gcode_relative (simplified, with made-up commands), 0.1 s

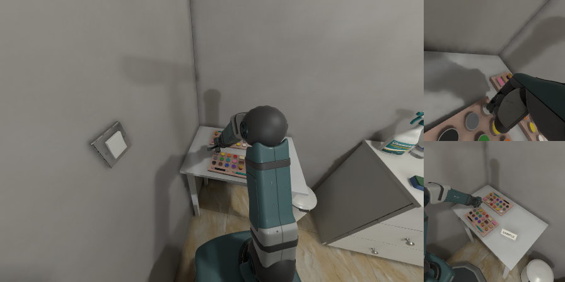R 620 32 32, 3 0 -100, 100 3 3, 0, tips 21 44 80, 18 43 123, 7 43 75. Base. Camera 18 159 688, 73 -11 -68, -15 -99 0

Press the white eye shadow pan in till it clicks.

G4 P0
